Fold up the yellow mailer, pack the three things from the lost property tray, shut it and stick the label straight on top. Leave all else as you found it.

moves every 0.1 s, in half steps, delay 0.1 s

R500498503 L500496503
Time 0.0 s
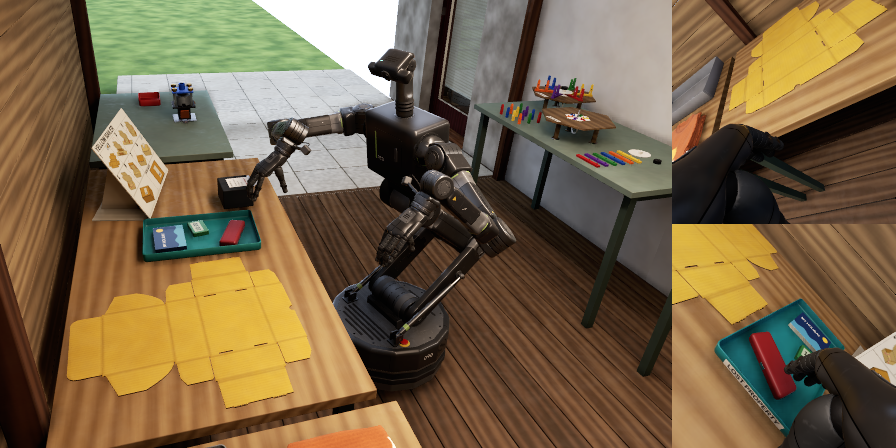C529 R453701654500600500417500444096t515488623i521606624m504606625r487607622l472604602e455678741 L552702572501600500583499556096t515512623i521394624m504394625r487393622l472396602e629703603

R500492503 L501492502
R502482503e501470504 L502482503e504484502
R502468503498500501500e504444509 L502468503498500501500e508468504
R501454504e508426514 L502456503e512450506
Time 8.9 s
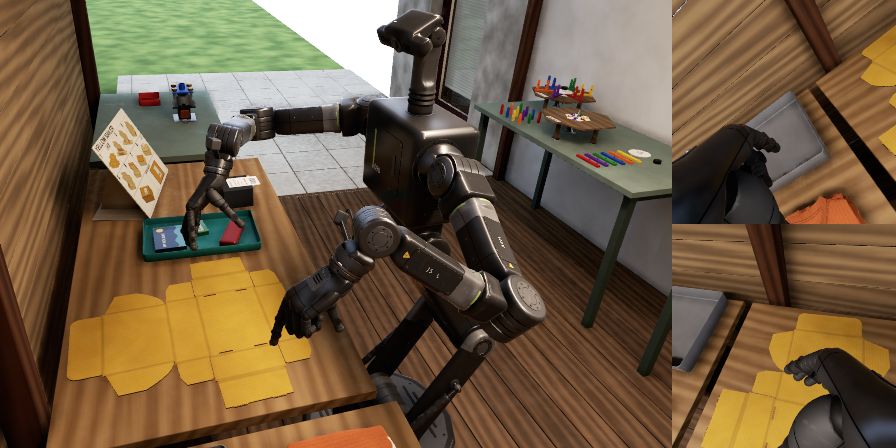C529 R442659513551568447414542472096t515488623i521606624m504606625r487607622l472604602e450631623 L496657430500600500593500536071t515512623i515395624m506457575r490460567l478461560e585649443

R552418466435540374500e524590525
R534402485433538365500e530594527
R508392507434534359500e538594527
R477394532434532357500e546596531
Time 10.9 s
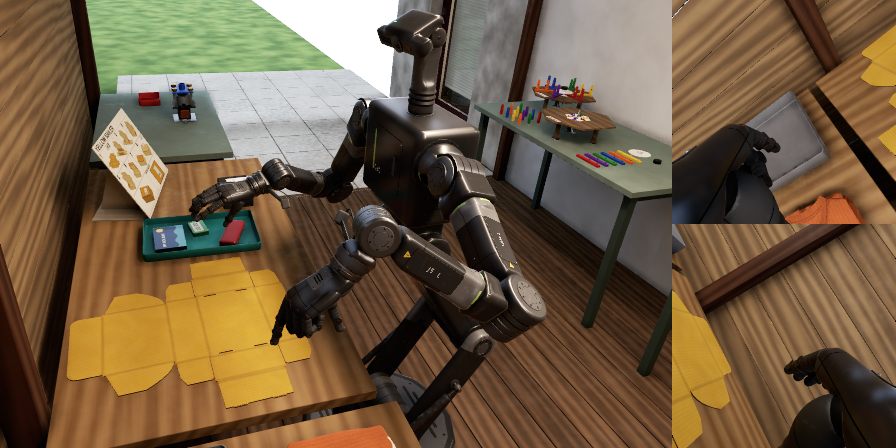C529 R425687577441580488445449434096t515488623i521606624m504606625r487607622l472604602e509691657 L496657430500600500593500536071t515512623i515395624m506457575r490460567l478461560e585649443

R568546534493510450500
R556534528495508461500
R544524522498506471500
R529516515498504481500
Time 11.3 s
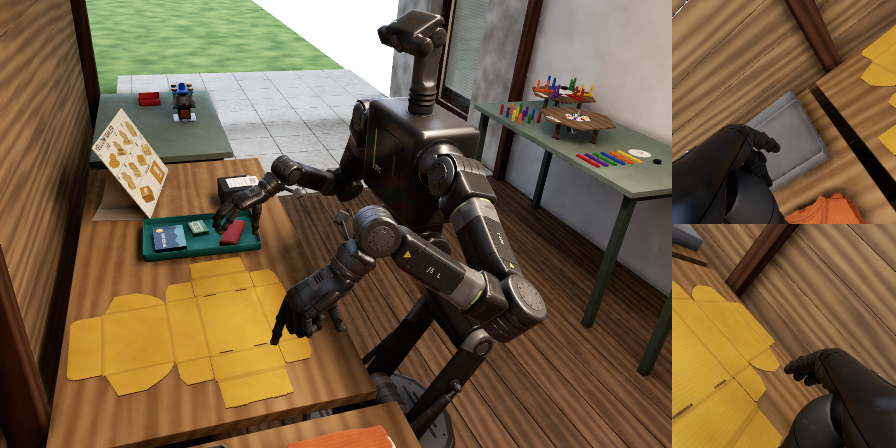C529 R441697583471594485426468441096t515488623i521606624m504606625r487607622l472604602e516692661 L496657430500600500593500536071t515512623i515395624m506457575r490460567l478461560e585649443

R513506508500502490500
R502502503
hold
R498500501
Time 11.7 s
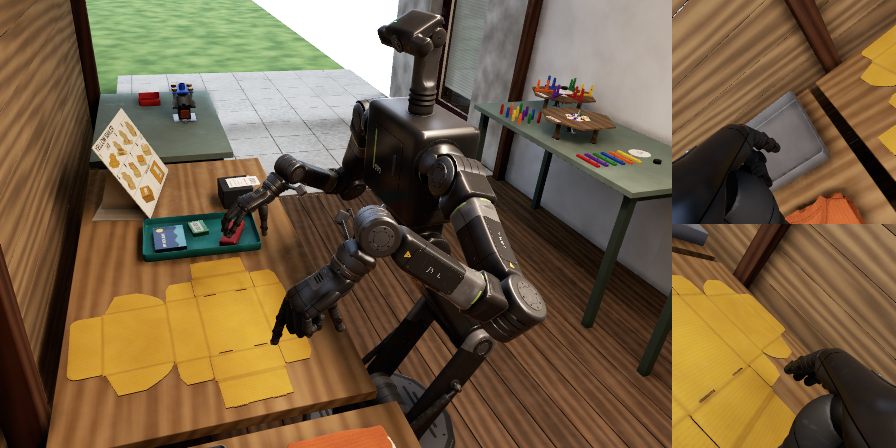C529 R445700585479597485422474443096t515488623i521606624m504606625r487607622l472604602e518691662 L496657430500600500593500536071t515512623i515395624m506457575r490460567l478461560e585649443

hold
hold
hold
hold
R497498502
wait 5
Ri499500500m500487500r500495501
Ri496500500m500461491r500472499l501485506
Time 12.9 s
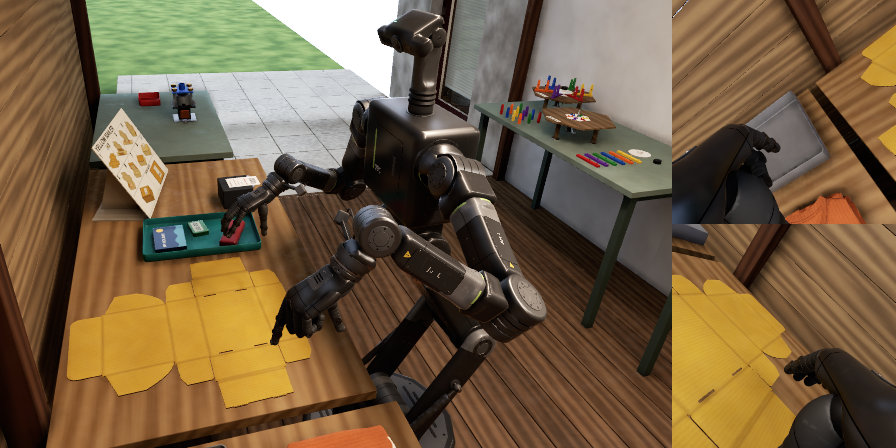C529 R445699585479597485422474443096t515488623i521606624m504606625r487607622l472604602e518691662 L496657430500600500593500536071t515512623i515395624m506457575r490460567l478461560e585649443

Ri495500500m501443468r501440477l505454502
Ri495500500m502452453r502440452l507436478
Rm502475459r504464447l506451454
Rr503491465
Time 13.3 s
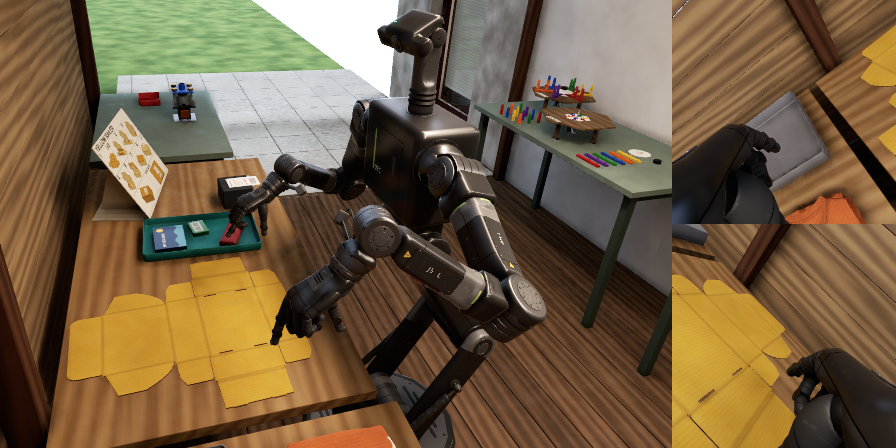C529 R445699585479597485422474443073t515488623i516605624m505546588r490543589l477548596e518691662 L496657430500600500593500536071t515512623i515395624m506457575r490460567l478461560e585649443

Rm501499492r500500487l501498479
Rl500502494
Rm500500499r500500499l500501497
Rr500500499l500501497
R498506501t500503501i500492502l501500498 L498502507t500497501i500508502
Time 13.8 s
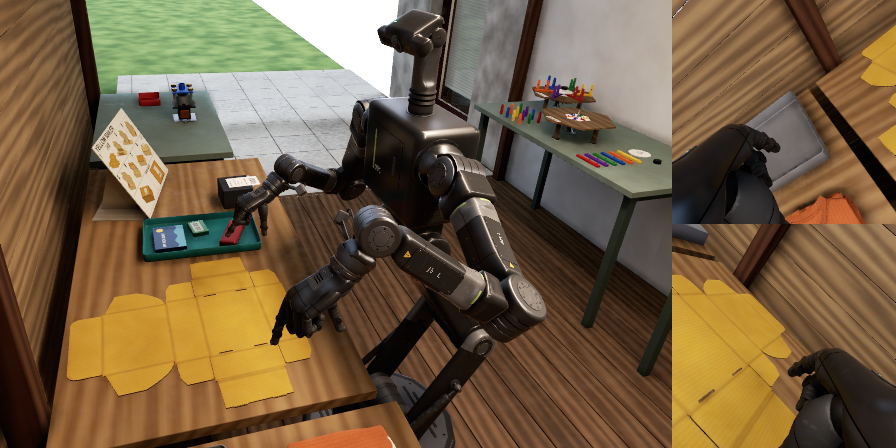C529 R445699585479597485422474443072t515488623i515605624m506544574r490540567l478539561e518691662 L496657430500600500593500536071t515512623i515395624m506457575r490460567l478461560e585649443

R498536501t500508502i500486502 L491524532500504503500t500492502i500514502
R500570503499500498500t500511501i500484497 L484550562498508507500t500489501i500516497
R500590503t500512501i500488494 L480568580497510510500t500488501i500512494
R500592503t500510498i500490487 L480568583497510510500t500490498i500510487
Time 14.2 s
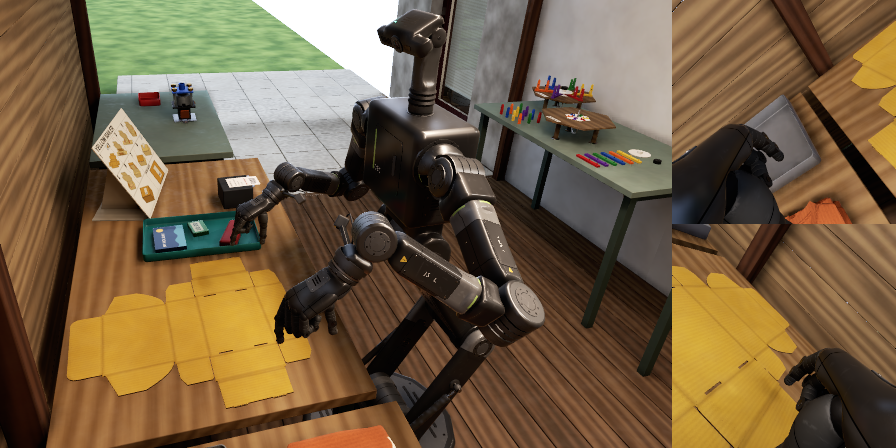C529 R445708585480597485422475443054t515497625i515589624m506544574r490540566l479539560e522692663 L494664438497600499595503532054t515503625i515411624m506457575r490460567l478461560e586653445

R498592501t500509493i501490485 L480568583498510511500t500491493i501510485
R498586501t500511486i500496492 L479568581498510511500t500489486i500504492
R498556501t500511484i500497494 L479570581497510510500t500489484i500503494
R498522501t501511495i501495497m500500499r500500499l500500499 L477568580497508510500t501489495i501505497m500500499r500500499l500500499
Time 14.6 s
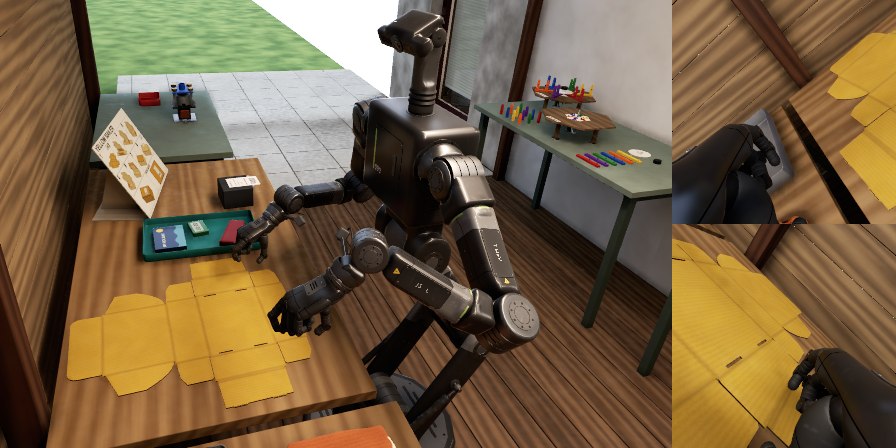C529 R445726585480597485422474443036t516511616i516579610m506544574r490540566l479539560e528693662 L491678454490599498596510526035t516489616i516421610m506457575r490460567l478461560e589664452

Rt499498502i500498498m499500500r499500500 L479570581497510510500t499502502i500502498l501500500
Rt500501498m500500501r500500501 L480568580497510510500t500499498
Rt500499495m500500501r500500501 L479570581497510510500t500501495
Ri500501500 L479568578499510508500i500499500
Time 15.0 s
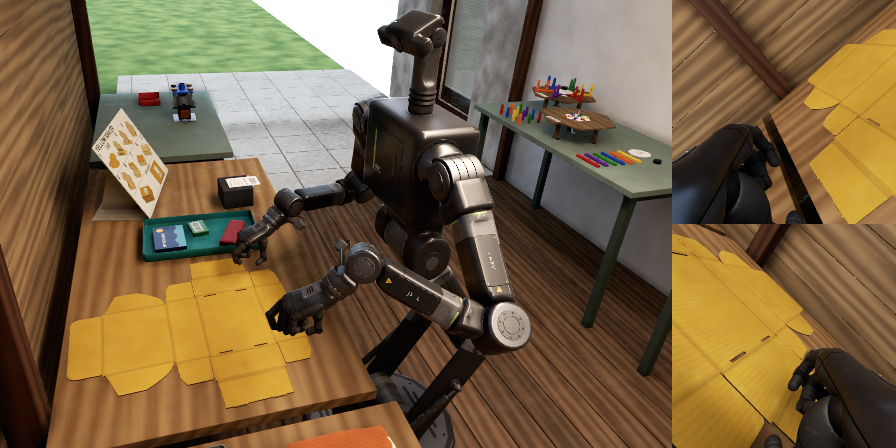C529 R445727585479597485422474443030t516515611i516577608m506544575r490540566l479539559e529693661 L487692470483599497597517519030t516485611i516423608m506457574r490460566l479461559e590675460

Rt500500497 L479572578499510508500t500500497
L481574574497510510500t500500499
R500500500 L483584563497508510500
L488592547499506508500
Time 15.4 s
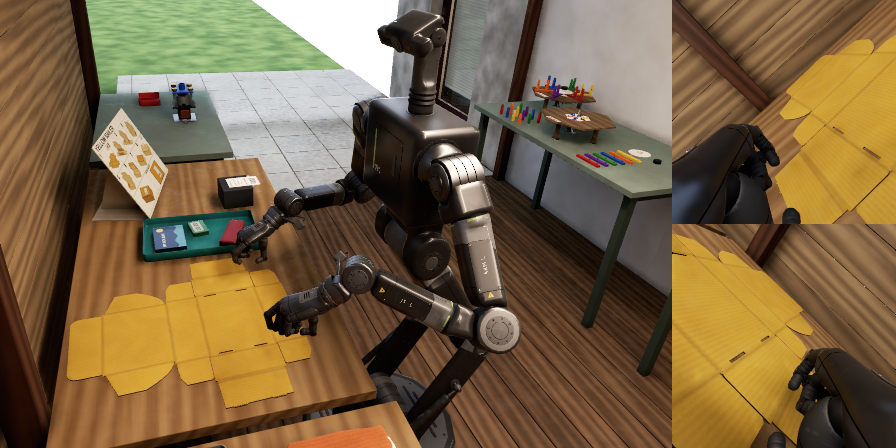C529 R445727586479597485422474443030t516516607i516577608m506544575r490540566l479539559e529693661 L483706485477597497596523512029t516484607i516422608m506457574r490460566l479461559e591685472

L492602526
L497598510
L498566501
L499528498
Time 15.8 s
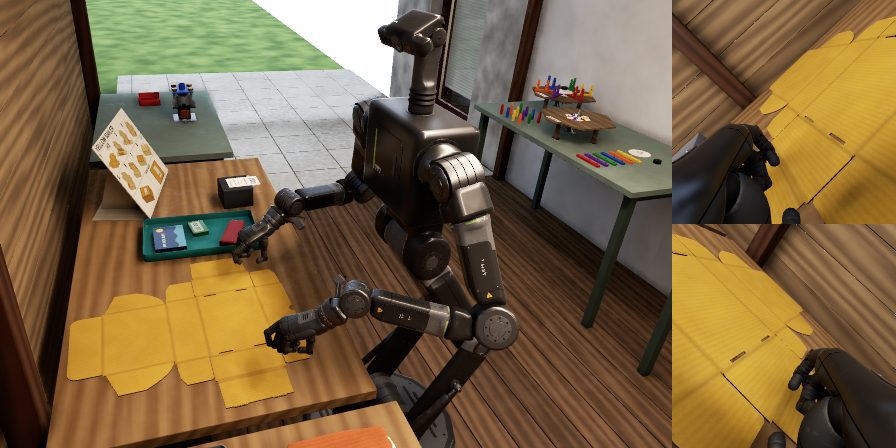C529 R445727586479597485422474443030t516516607i516578608m506544575r490540566l479539559e529693661 L482725490474597497596526511029t516484607i516422608m506457574r490460566l479461559e594690482

hold
hold
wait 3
R496500498 L496498498
hold
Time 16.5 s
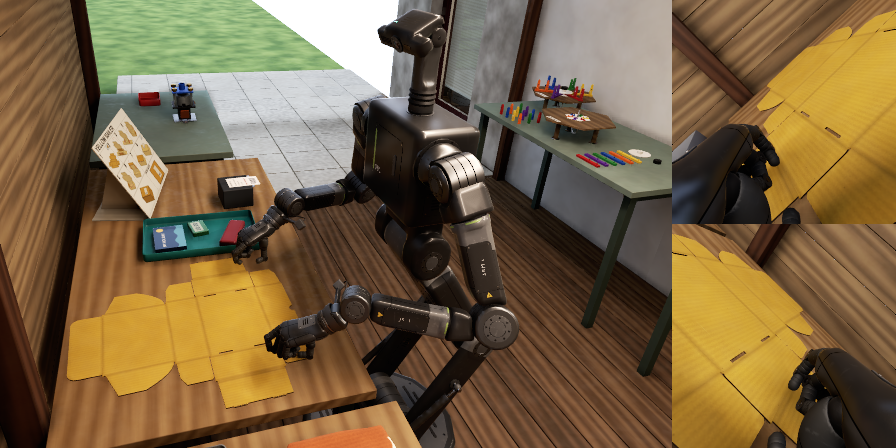C529 R445727586479597485422474443030t516516607i516578608m506544575r490540566l479539559e529693661 L482727490474597497596526511029t516484607i516422608m506457574r490460566l479461559e595690483

hold
R499500498
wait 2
R499528498 L498528501
R500550497 L498552504
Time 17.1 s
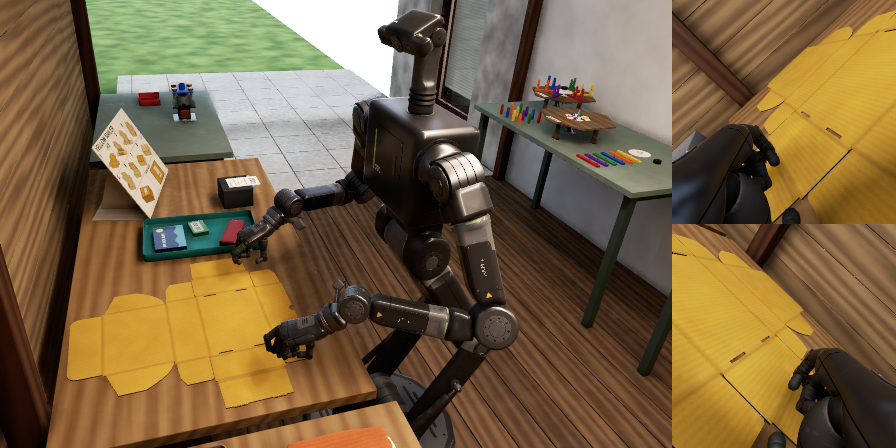C529 R445727585479597485422474443030t516516607i516578608m506544575r490540566l479539559e529693661 L482727490474597497596526511029t516484607i516422608m506457574r490460566l479461559e595690483

R502546499 L498546504
hold
L497506500
R497510500 L497506500
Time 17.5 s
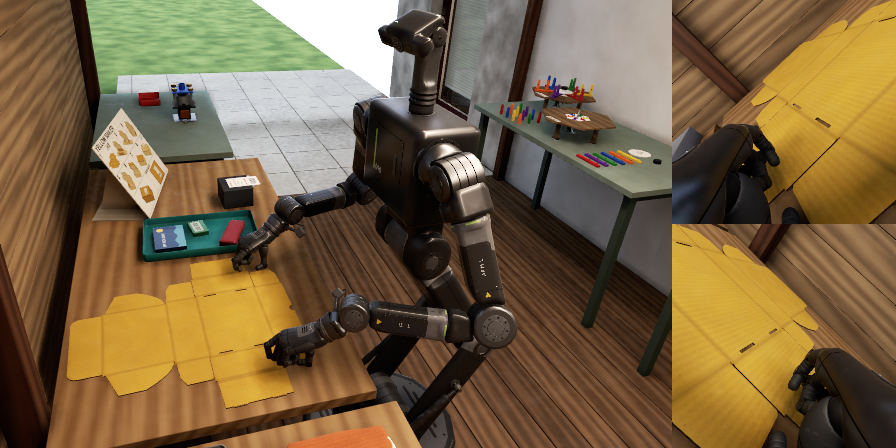C529 R445733585479597484422474443028t516517607i516578608m506544575r490540566l479539559e530694660 L482733490474597497596526511029t516484607i516422608m506457574r490460566l479461559e595691485

hold
hold
R498508501 L498504497
R499506498t501498501 L497502500t501501500
R500506493 L495502506
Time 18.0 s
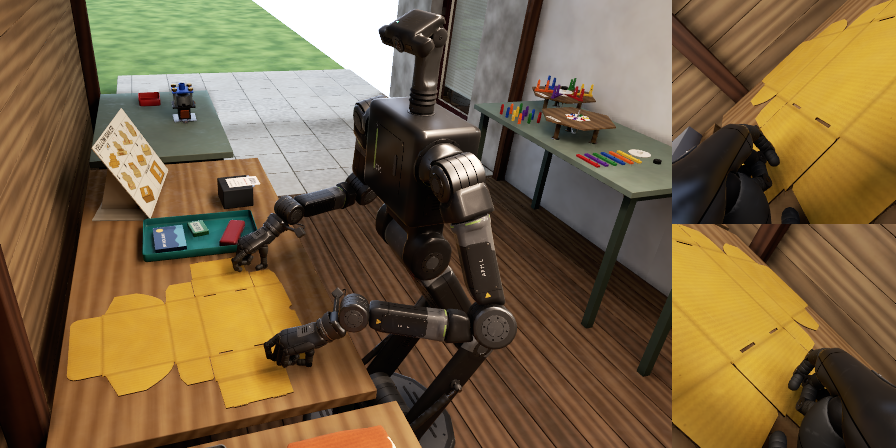C529 R445733585480597485422475443029t516517607i516578608m506544575r490540566l479539559e530694660 L482733490474597497596526511029t516484607i516422608m506457574r490460566l479461559e594691485

R503506488 L492502513
R505506484 L492502516
R506506485 L492502513
Rt504499500 Lt503501500
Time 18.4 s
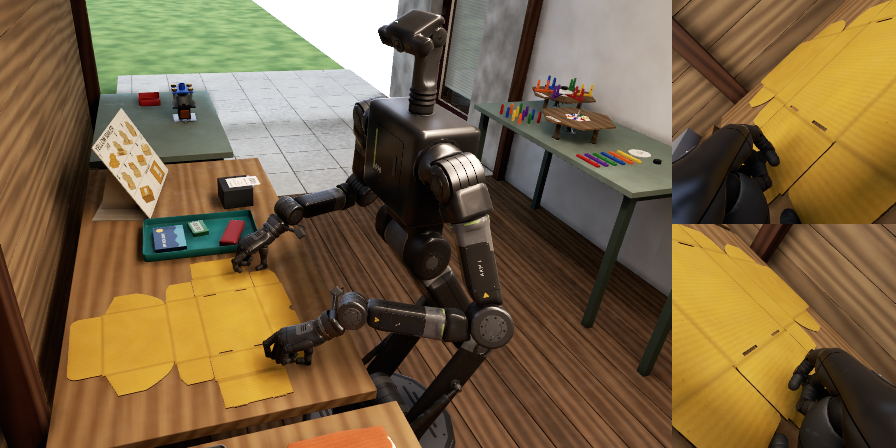C529 R445733583479597485422475443030t512516607i516578608m506544575r490540566l479539559e530694659 L481733492475597497596526510029t513484607i516422608m506457574r490460566l479461559e594692486

R504494489t506499500 L494488509t505500500
R505470484t508500500 L492464513t507500500
R508450477t509500500 L488448521501500502500t508500500
R511450472t510501500 L489450528t510500500
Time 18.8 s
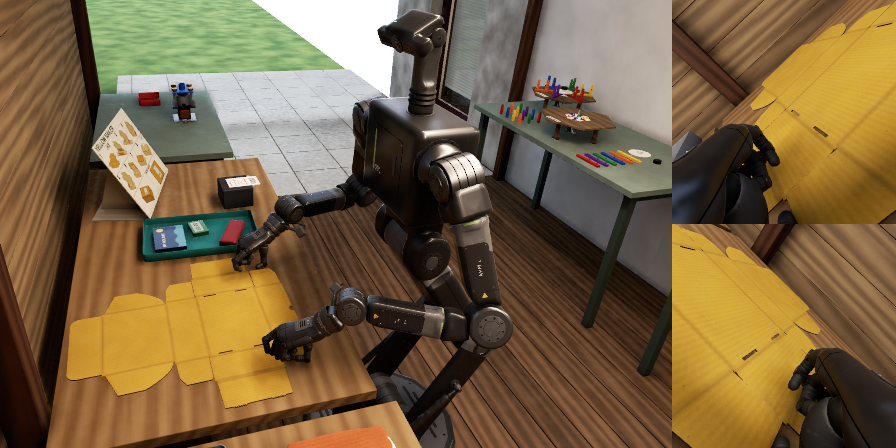C529 R446730582479597486422475442031t510515607i516578608m506544575r490540566l479539559e530695658 L480729493475597496596526510029t510484607i516422608m506457574r490460566l479461559e593692486

R514462469t512501500 L489462531
R515468466 L488470534t512500500
R514472462t514500500 L485474536t513501500
R514480462t515500500 L485480536t514501500
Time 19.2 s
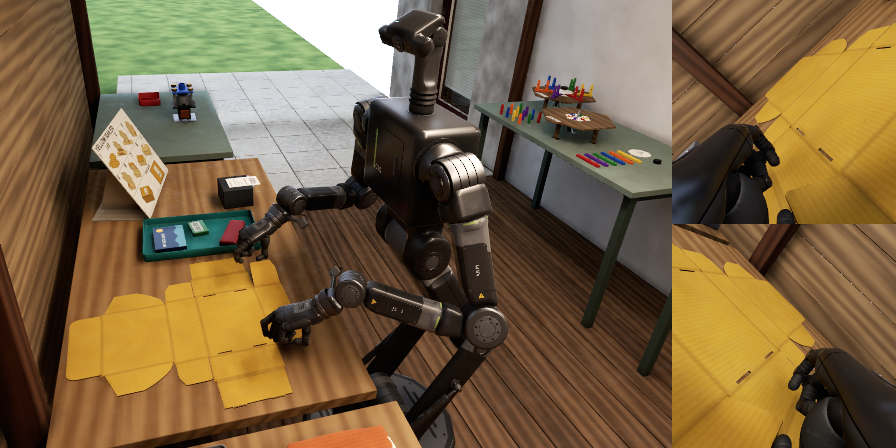C529 R447721579479597485423474442029t510517607i516578608m506544575r490540566l479539559e528696656 L479721497474597496596526509028t511483606i516422608m506457574r490460566l479461559e591693487

R516488458t515499500 L482488539
R516498455t514499500 L481498542t512503500
R517510452t512497500 L481508542t511504500
R516522455t510496500 L481518542
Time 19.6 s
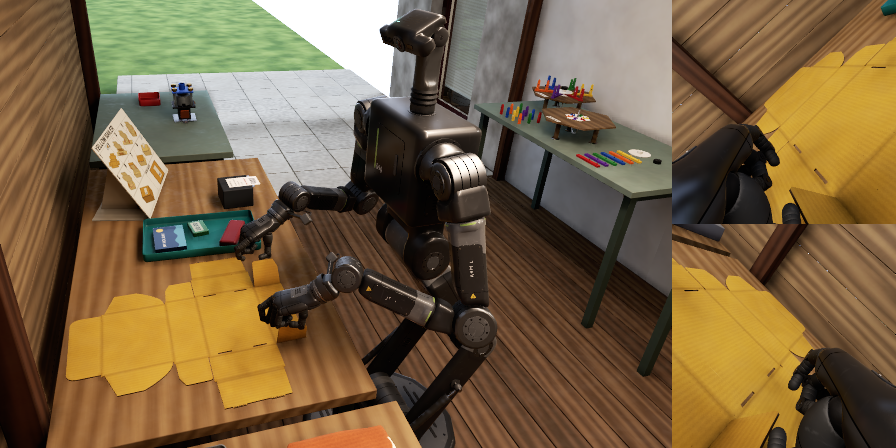C529 R450715572479597484422474442026t519520606i516578608m506544575r490540566l479539559e527698650 L476715504474597497596526509026t520481606i516422608m506457574r490460566l479461559e586696490

R511518459t505496500 L481514537t503504500
R516506465t500498500 L485506536t499502500
R517510467t498498500 L488510537t497502500
R516514465t497499500e502504483 L487514535t497501500
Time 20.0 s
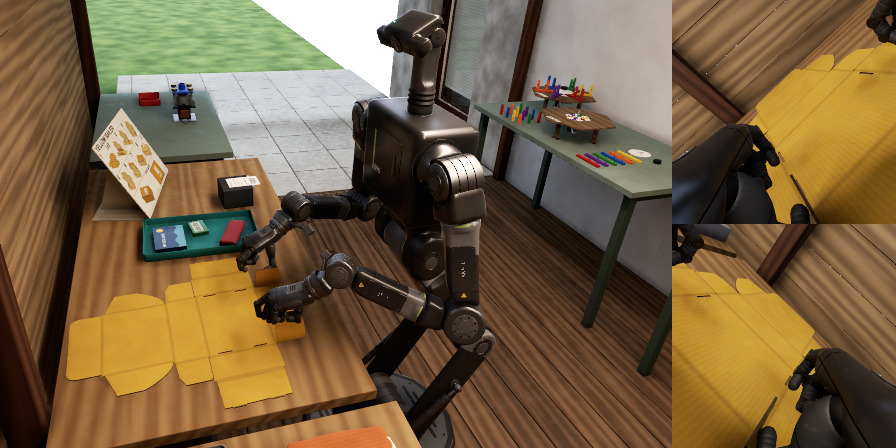C529 R453720564480597485422475443030t526515607i516578608m506544575r490540566l479539559e530700643 L473719511474597497596526510030t525485607i516422608m506457574r490460566l479461559e583699497

R512522466t496499500e497502490 L485522534t497501500
R509530468t496499500e502502489 L485530529t497501500
R508536474t496499500e506502491 L488536524
R506536481e500500497 L492536516t497500499
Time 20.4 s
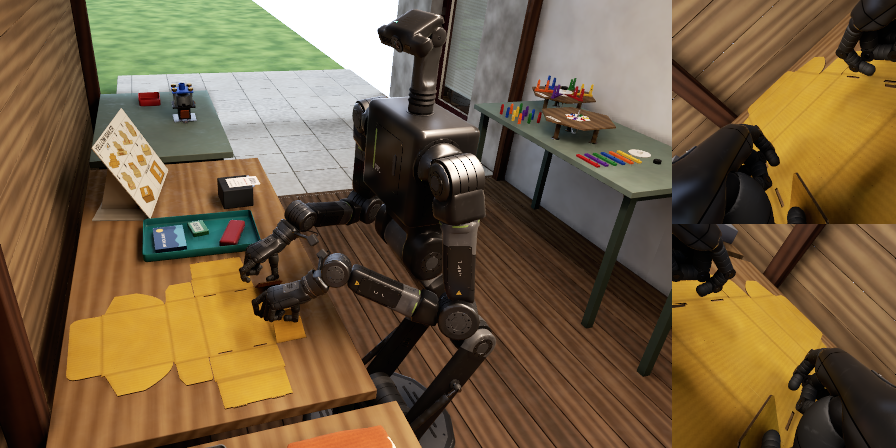C529 R455724558479597485422474443031t521515607i516578608m506544575r490540566l479539559e531701640 L471724518474597497596526510031t520486607i516422608m506457574r490460566l479461559e581700503

R503532488t497500499e501500502 L494532509t497499499
R501528494t497500499 L495528506t496499499
R502524496t497500499 L496524505
R499514498t497500499 L498514501t498500499
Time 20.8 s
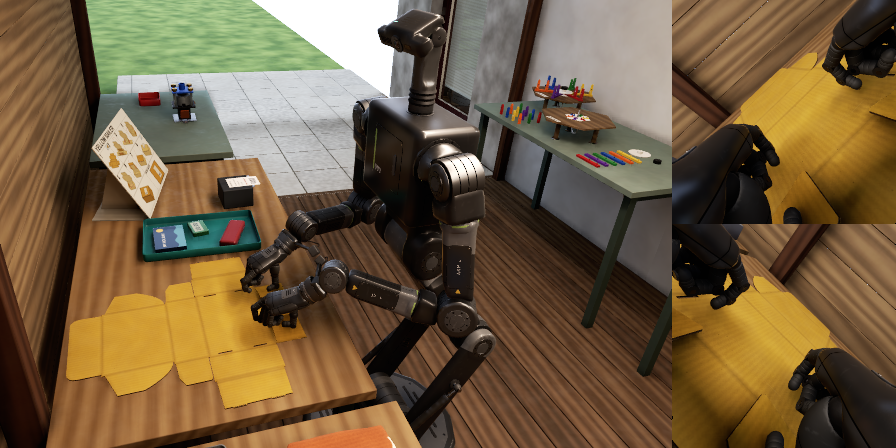C529 R456730555479597485422474443030t517516607i516578608m506544575r490540566l479539559e531701639 L470730520474597497596526510029t517484607i516422608m506457574r490460566l479461559e581701506

R496490505 L502490493
R489458518 L507454480
R479436541 L515434456t499501500
R469438569 L526438428
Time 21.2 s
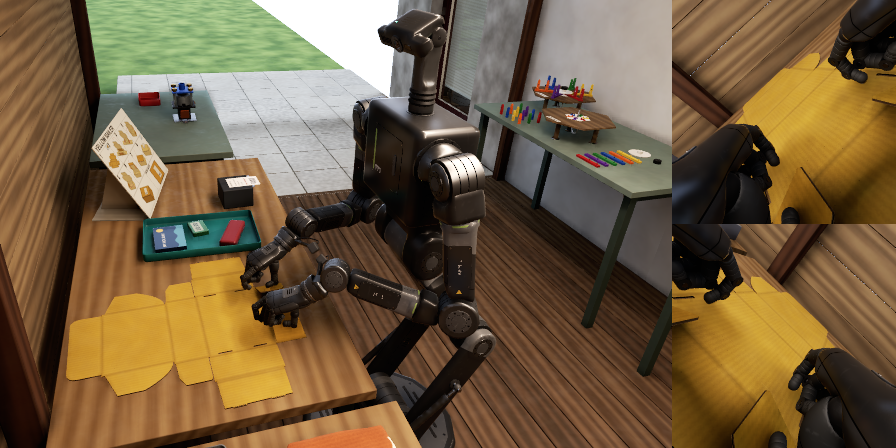C529 R456726557479597485422474443029t515516607i516578608m506544575r490540566l479539559e531701640 L471726518474597497596526510029t515484607i516422608m506457574r490460566l479461559e582701505

R454466582t501499500 L524466409t500501500
R436492578t501500500 L507492400t501500500
R417508556 L476508402
R399514526 L446514413
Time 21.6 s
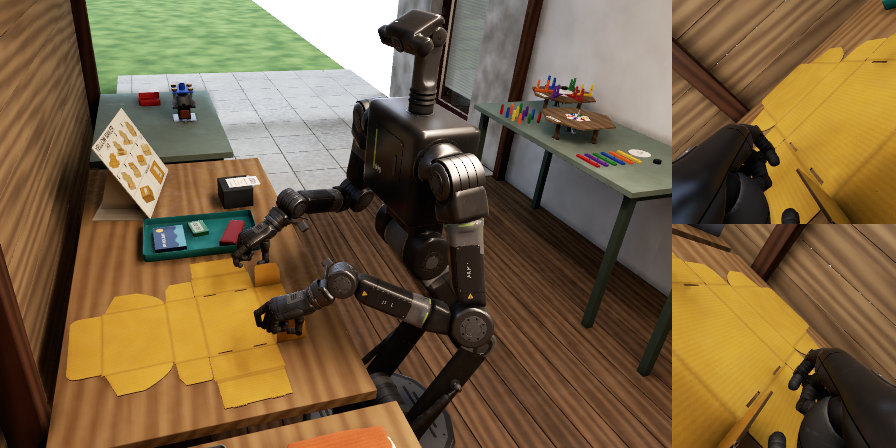C529 R446721573479597485422474443029t516516607i516578608m506544575r490540566l479539559e524697652 L474720500474597497596526510029t515484607i516422608m506457574r490460566l479461559e585697492

R392514499 L423516425
R392514484 L410514438
R396512476 L408512444
R397512473 L407510450
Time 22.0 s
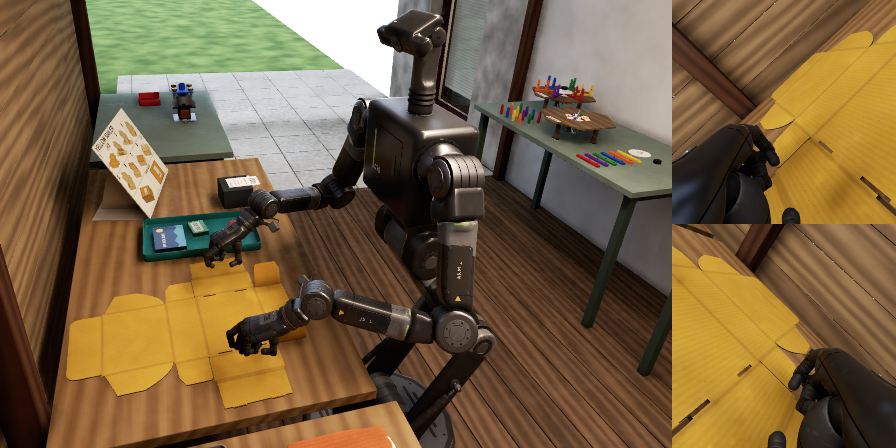C529 R425724573480597485422475443029t516516607i516578608m506544575r490540566l479539559e509694652 L458723486474597497596526510029t516484607i516422608m506457574r490460566l479461560e573694482

R398510472 L409510449
R395510471 L406510448
R397510473 L407512447
R398510474 L409510449
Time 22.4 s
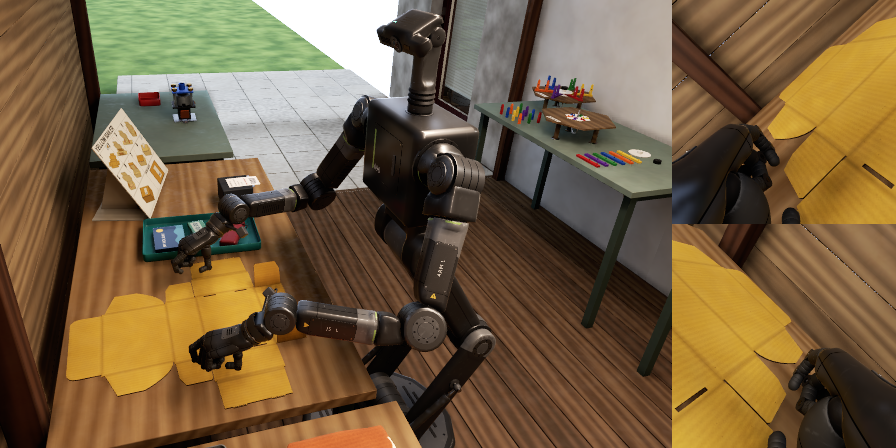C529 R404726568480597485422475443029t516516607i516578608m506544575r490540566l479539559e493691642 L440726475475597497596526510029t516484607i516422608m506457574r490460566l479461560e555691479

R419508479 L427508460
R459502489 L462502479
hold
hold
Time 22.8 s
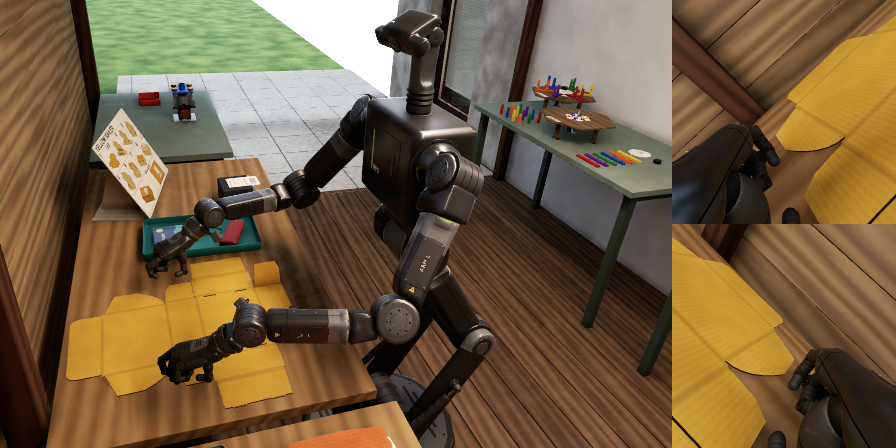C529 R390728565480597485422475443029t516516607i516578608m506544575r490540566l479539559e482685633 L427728469475597498596525510029t516484607i516422608m506457574r490460566l479461560e541685478

hold
hold
hold
hold
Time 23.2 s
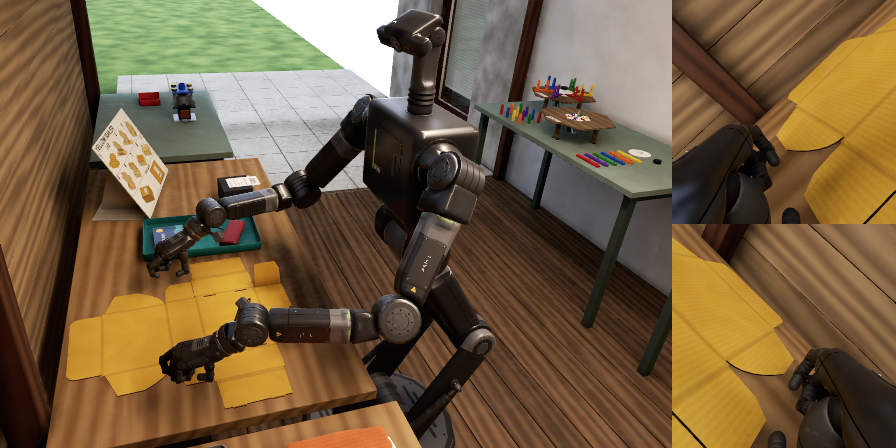C529 R391728565479597485422474443029t516516607i516578608m506544575r490540566l479539559e482685633 L428727469474597497596526511029t516484607i516422608m506457574r490460566l479461560e541685478

R503498500 L504498502
L504498502
hold
hold
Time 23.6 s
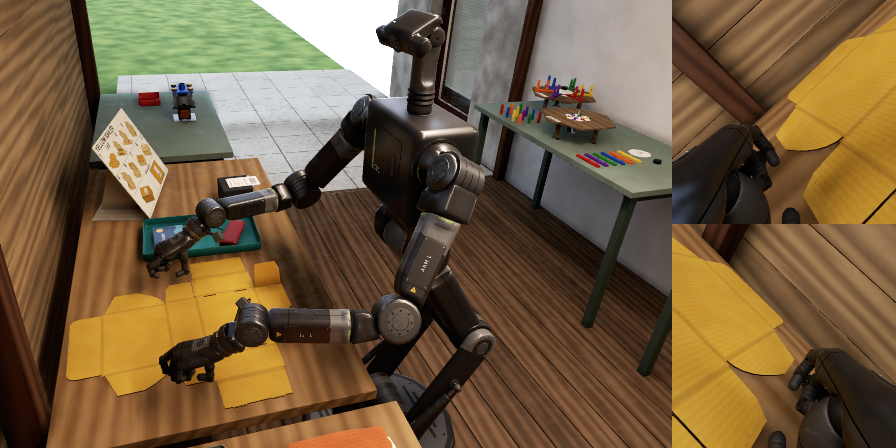C529 R391728565479597485422474443029t516516607i516578608m506544575r490540566l479539559e482685633 L428727469474597497596526511029t516484607i516422608m506457574r490460566l479461560e541685478

hold
R502524499 L498522501
R502544496 L497544502500502500500
R506540491 L498540507
R506512488 L496514511
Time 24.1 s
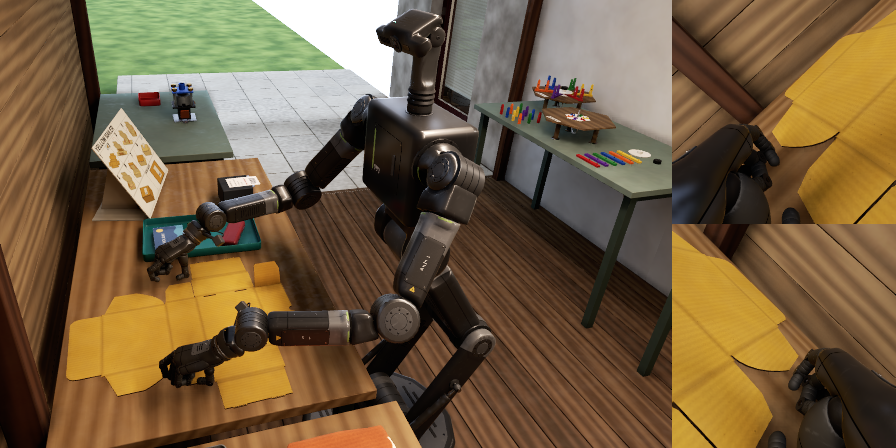C529 R391732564480597485422475443029t516516607i516578608m506544575r490540566l479539559e482686632 L427732469475597497596526510029t516484607i516422608m506457574r490460566l479461560e540686479

R509506486 L495504516
R508506484 L493504518
R508506487t503498501
R506502488t505498501 L496498511t505501500
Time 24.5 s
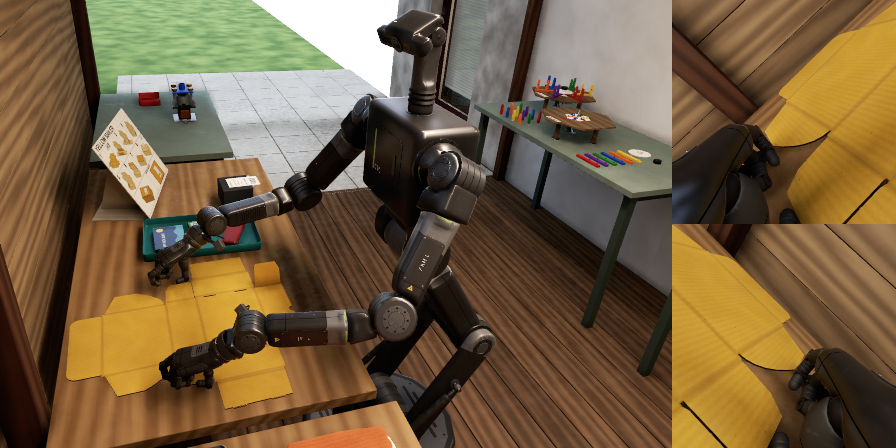C529 R392733563479597485422475443028t512517606i516578608m506544575r490540566l479539559e482686630 L427733471475597497596526510029t512484607i516422608m506457574r490460566l479461560e539686481

R508480484497502500500t507498501 L495478514
R510458480 L493454520t507501500
R512446473t509500500 L491444527t509500500
R515454471t511500500 L491452534t511500500
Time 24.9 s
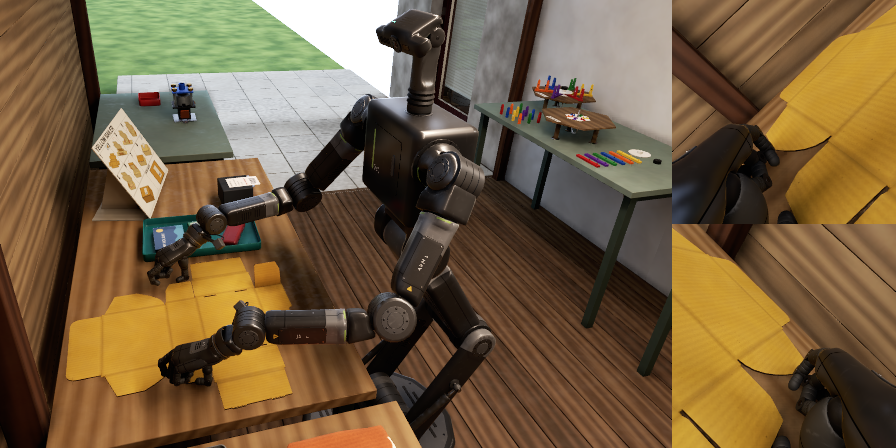C529 R392730562479597485422475443031t510515608i516578608m506544575r490540566l479539559e483686630 L426730471475597497596525509030t510484607i516422608m506457574r490460566l479461560e539686480

R517464467t512501499 L491464537t512500500
R518468461t513500500 L489470538t513500500
R519474458t514500500 L487478540t514501500
R519482458t515500500 L486486541
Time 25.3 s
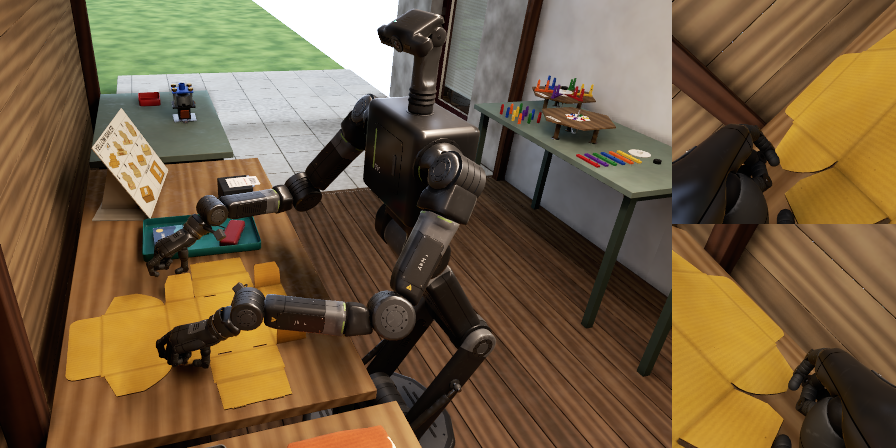C529 R393721558479597485422474443029t510517607i516578608m506544575r490540566l479539559e482686629 L425720476474597496596526509028t511483606i516422608m506457574r490460566l479461560e538685481

R519496456t514499500 L484496542t512502500
R519508456t513498500 L484506545t511503500
R521518454t510497500 L484516545t509504501
R519528458t507495500 L484524542t506505501
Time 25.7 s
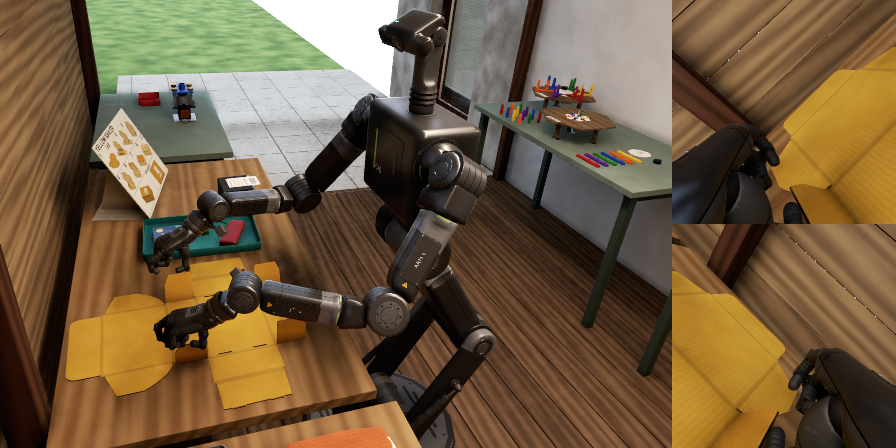C529 R396715551479596484422474443026t521519606i516578608m506544575r490540566l479539559e482686624 L422715483474597498596526509026t521481606i516422608m506457574r490460566l479461560e535685484

R513506460t503497500e501500482 L483506538t502503500
R518508464t500498500e491492492 L489506538t500502500e490500513
R517510467t498498500e486490495 L492510539t498501500e488494504
R517514467t497499500e490490490 L489514536t497501500e488494507
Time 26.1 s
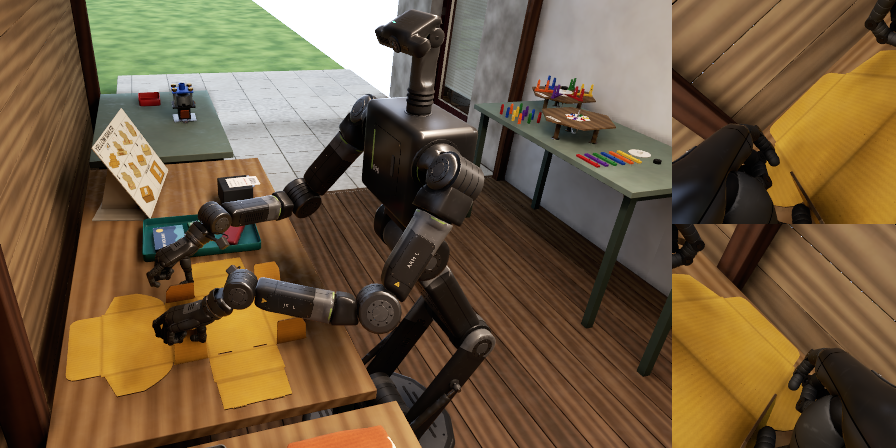C529 R399720543480597484421474444031t527515607i516578608m506544575r490540566l479539559e482686620 L419720490475597498596525510031t526486607i516422608m506457574r490460566l479461560e532687489

R514524469t496499500e498496484 L489524531t496500500
R514530472t496499500 L489532528t496500500
R510534480t496500500 L494534522t496499500
R508532487t496500499 L496532515t495499499
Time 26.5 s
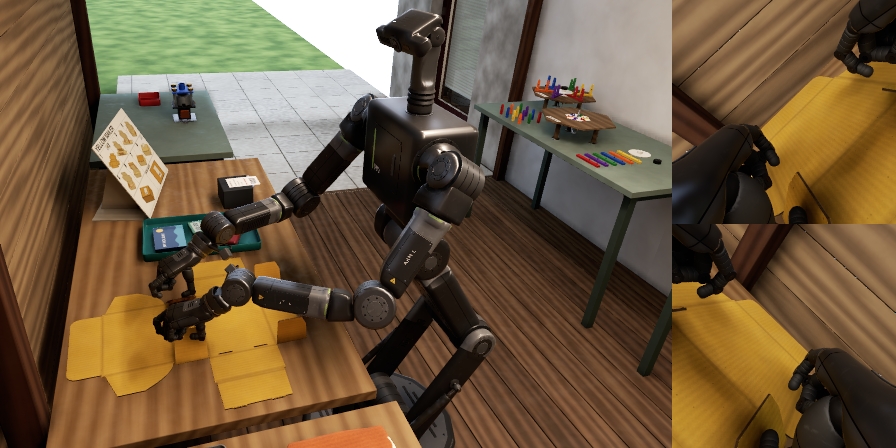C529 R402725536479597484421474444031t523514607i516578608m506544575r490540566l479539559e481685618 L417724497474597497596526510031t522486607i516422608m506457574r490460566l479461560e530686491

R504528492t495501499 L499528508t494499499
R505526496t494501499 L499526506t494499499
R503516498t495500499 L501518504
R501502502t496500499 L503502500
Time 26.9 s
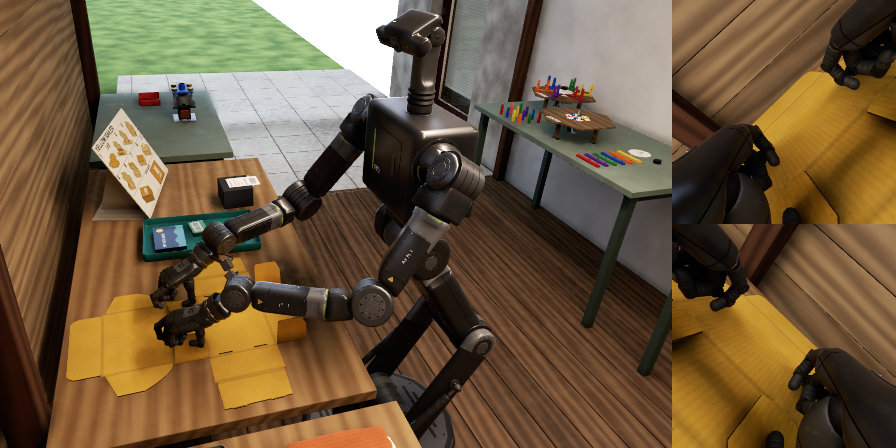C529 R402731534480597484421474444030t517516607i516578608m506544575r490540566l479539559e483686615 L416730499474597497596526510029t515484607i516422608m506457574r490460566l479461560e530687494

R495474514 L506470488
R489446531 L511442472
R478432557t500499500 L522432443t501501500
R471446585t502499500e487494562 L537446419t502501500
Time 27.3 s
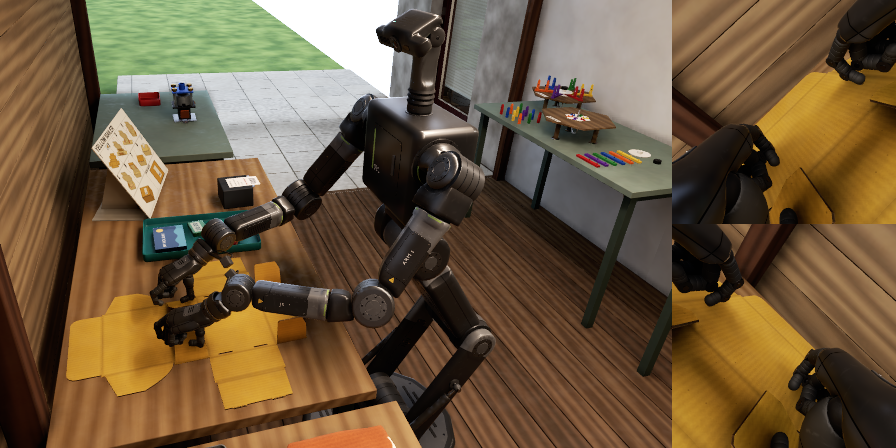C529 R402727536479597484421474444029t513517606i516578608m506544575r490540566l479539559e482686617 L416726497474597497596526510029t513484607i516422608m506457574r490460566l479461560e530687492

R478476604500504500500e501502574 L557476409500494500500
R491502614500508500500t502500500 L572502410500490500500
R501518617500512500500 L582518416500488500500t501500500
R500520620500514500500t501500500 L582518413500488500500
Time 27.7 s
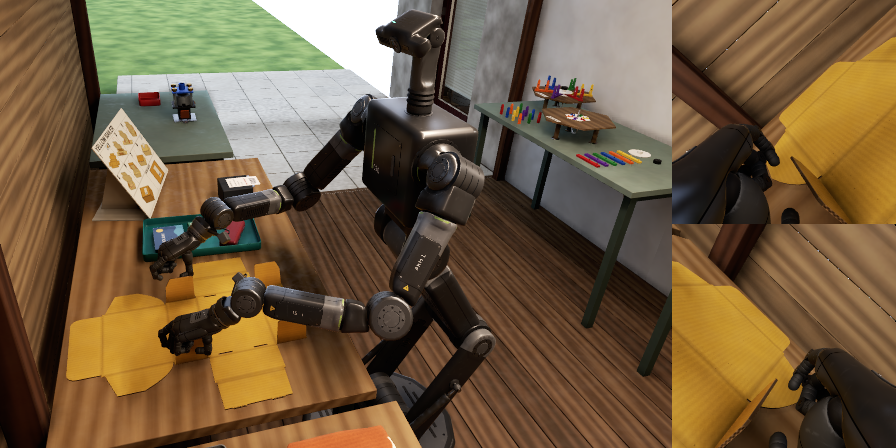C529 R398721555479597485420474446029t515516607i516578608m506544575r490540566l479539559e482686631 L426721480475597496596526513029t515484607i516422608m506457574r490460566l479461560e540687481

R502520619500514500500 L583520414500488500500
R499520618500512500500 L582520413500488500500
R499520618500512500500 L582522413500486500500
R499518611500512500500 L577518419500488500500
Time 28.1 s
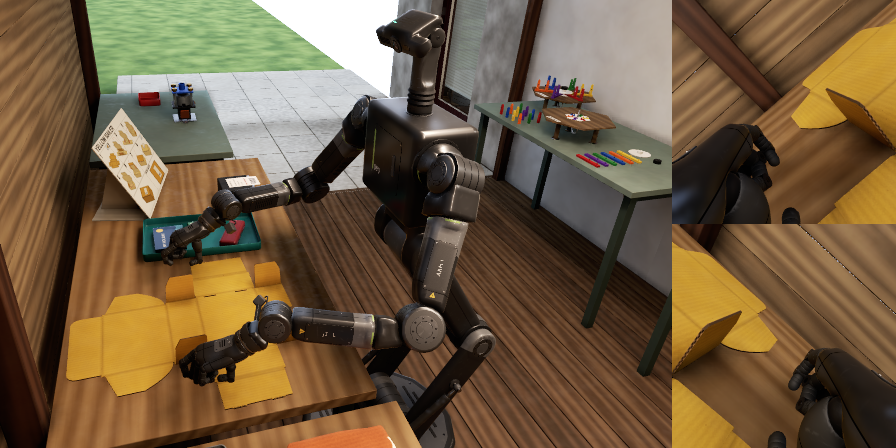C529 R398725579477597487415474453029t516516607i516578608m506544575r490540566l479539559e489687647 L442725463475597494594526521029t516484607i516422608m506457574r490460566l479461560e555687473

R501510572 L550510450500492500500
R501502532 L522502479
L502500499
hold
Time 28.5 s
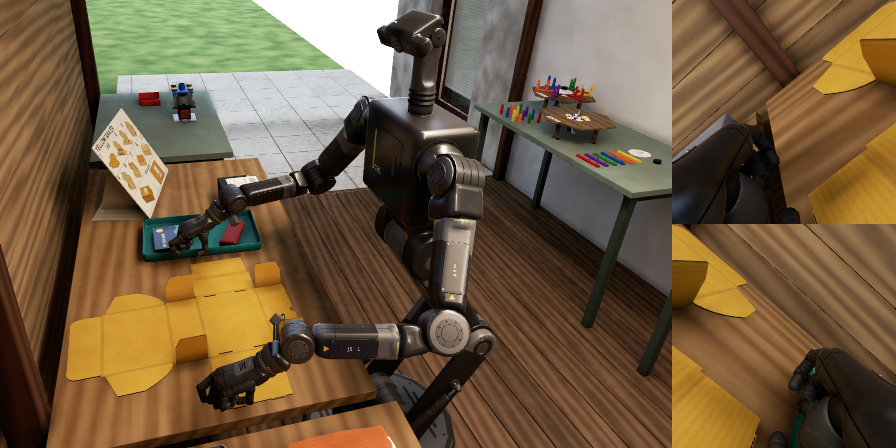C529 R398728594477596488413474458029t516516607i516578608m506544575r490540566l479539559e493685657 L452727452475596493593526526029t516484607i516422608m506457574r490460566l479461560e565686469

hold
R503524498 L500524500
R506544495500502500500 L500544500
R508542491 L499540506
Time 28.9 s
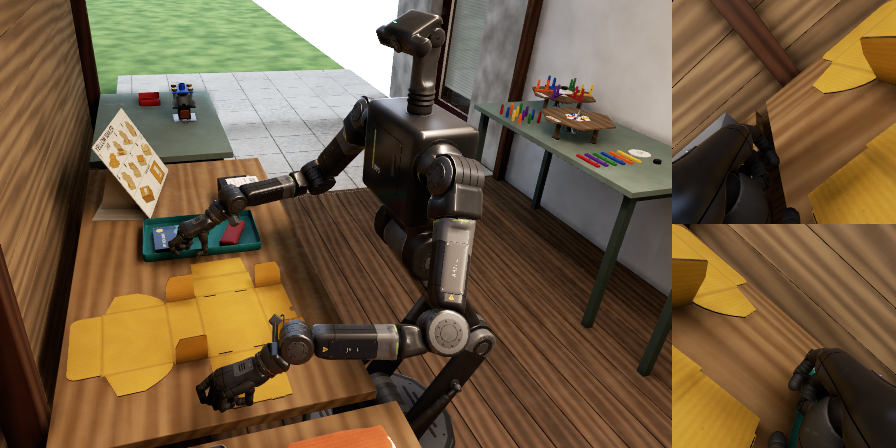C529 R398729594477596488413474458029t516516607i516578608m506544575r490540566l479539559e493685656 L452729451475597493593526526029t516484607i516422608m506457574r490460566l479461560e564686469

R505514486 L496512511
R506508485 L495504516
R507506482 L493504518
Rt504498501
